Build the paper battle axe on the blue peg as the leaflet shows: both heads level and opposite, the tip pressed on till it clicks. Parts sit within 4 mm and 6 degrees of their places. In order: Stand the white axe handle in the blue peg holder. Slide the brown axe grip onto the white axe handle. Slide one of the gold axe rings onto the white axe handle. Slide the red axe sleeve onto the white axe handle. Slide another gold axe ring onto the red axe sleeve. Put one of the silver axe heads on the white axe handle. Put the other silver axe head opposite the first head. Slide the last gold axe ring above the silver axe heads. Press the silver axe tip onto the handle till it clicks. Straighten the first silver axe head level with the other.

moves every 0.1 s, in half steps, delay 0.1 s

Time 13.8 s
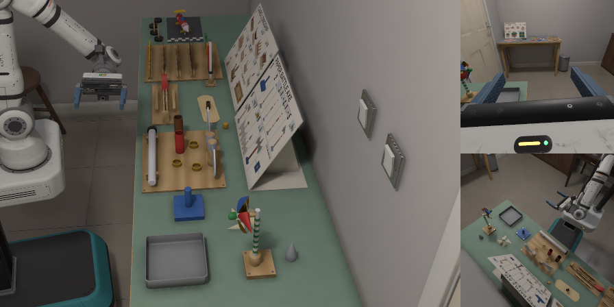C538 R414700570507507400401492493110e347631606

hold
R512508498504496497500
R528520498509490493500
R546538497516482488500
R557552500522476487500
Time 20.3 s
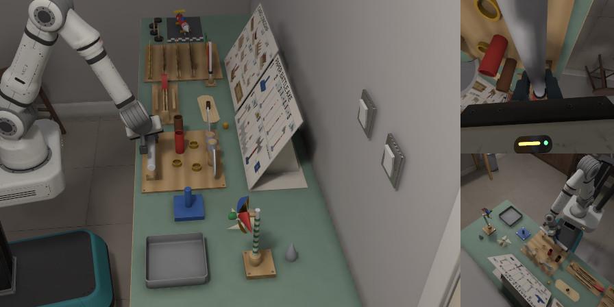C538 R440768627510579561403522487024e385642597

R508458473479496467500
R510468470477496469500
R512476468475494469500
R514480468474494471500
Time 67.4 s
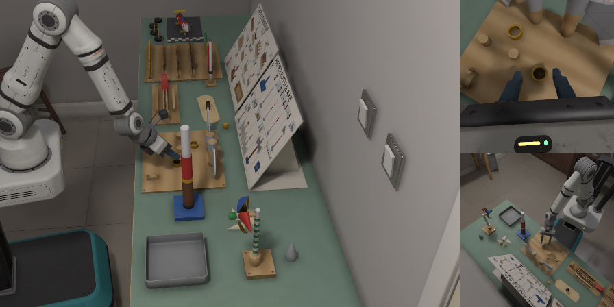C538 R459773612550578539562500421050e389644595

R509524505498500498500
R513536506
R513538506
R513532506500500498500
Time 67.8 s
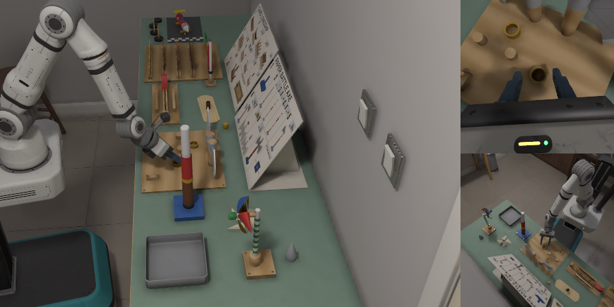C538 R460777613550578539562499421050e393647595

R511526505
R507518503500500500480
R502508502
R500502502
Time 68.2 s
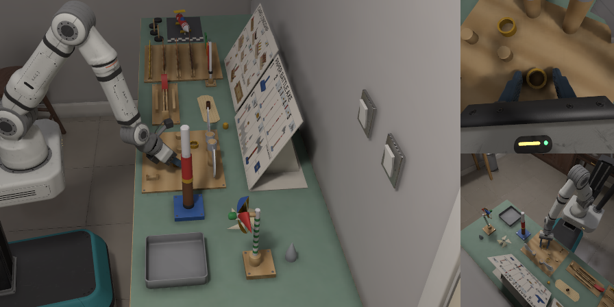C538 R462784614550577538562499421050e399651595

hold
hold
hold
hold
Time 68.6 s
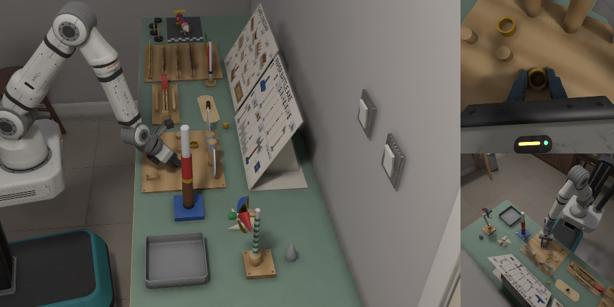C538 R462784614550577538562499421032e400651596

hold
hold
R493474493
R488446486500502498500
R489420477501504496500
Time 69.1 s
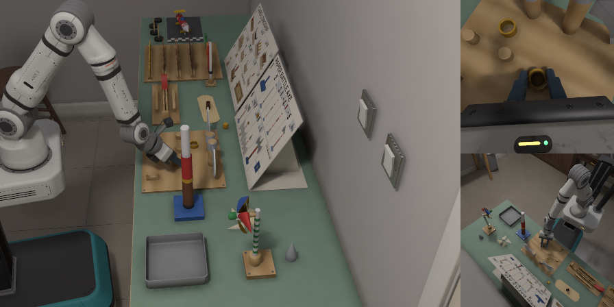C538 R462781613550577538562499421032e398650595

R498408472503506495500
R509402466507508495500
R513400464510510497500
R517402463512512498500
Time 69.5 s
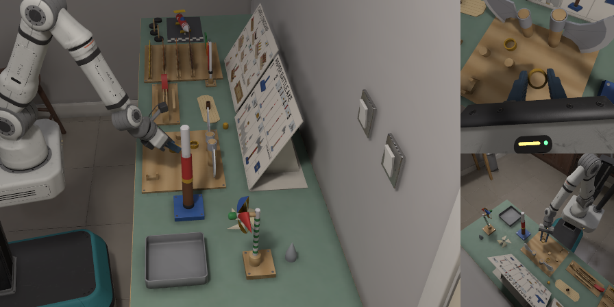C538 R462761607555574538557500418032e382640595

R519402463512514502500
R521404461509514507500
R520406459507514509500
R522408454501516510500
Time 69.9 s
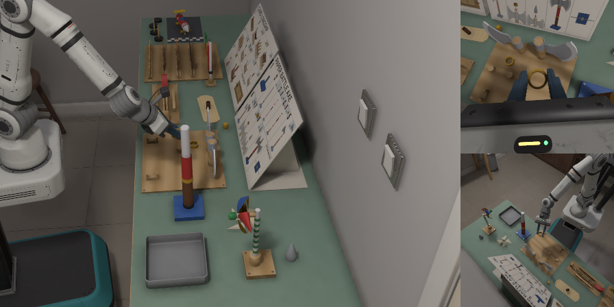C538 R466740599557573538549507413032e367635595

R523408452497516508500
R522408452495516505500
R518410453492518503500
R513410450490520501500
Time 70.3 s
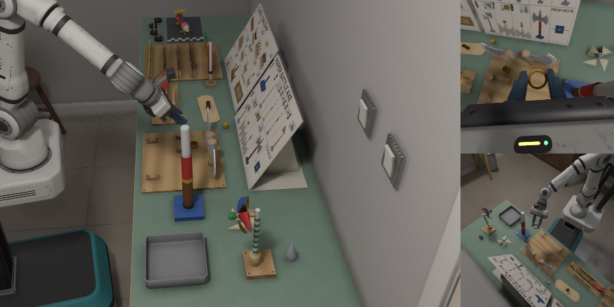C538 R470721589557576530538508408032e359633597

R507412451490520499500
R500430458492518499500
R495450468494514499500
R497476482496508499500
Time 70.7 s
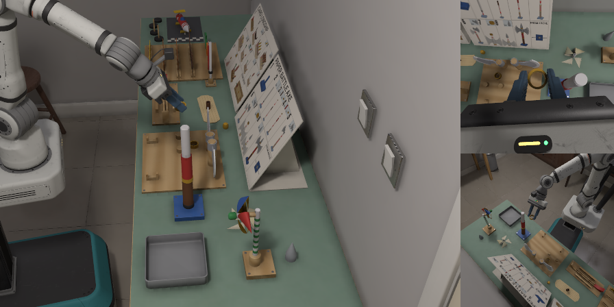C538 R471705580560578519527502404032e352631599

hold
R500500500
hold
R500500498
R505500481
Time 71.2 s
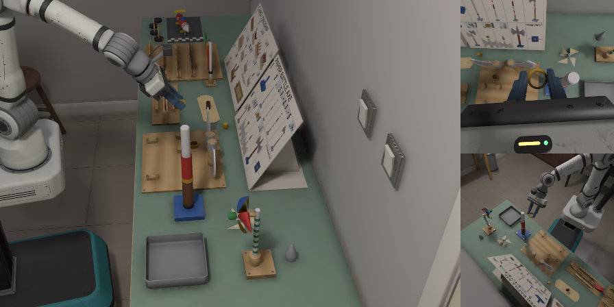C538 R471702578561577515524500403032e350631599

R512502460
R518504441
R519504435
R514510445
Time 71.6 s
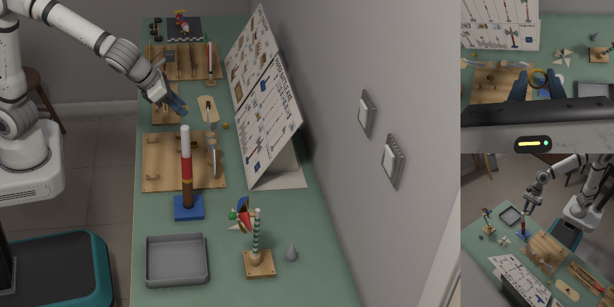C538 R473703570561578515524500403032e354632597

R511516462
R505520481
R503520492500502500500
R502522498
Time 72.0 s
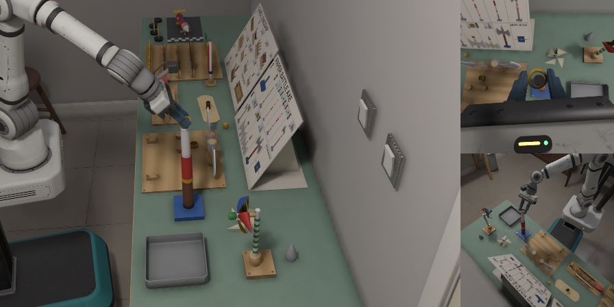C538 R475706561561578515524500403032e359633593

R502524498
R500534498
R498548500
R500568500
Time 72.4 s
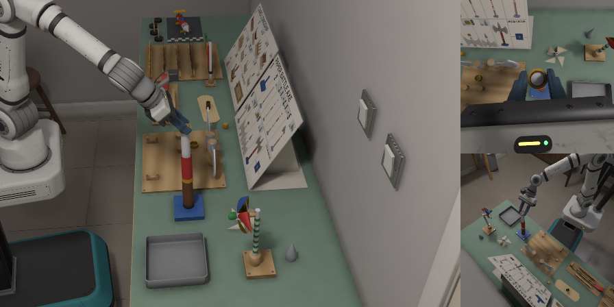C538 R475713561561578515523500403032e361634592

R500582500
R500574500
R498556500
R498538500
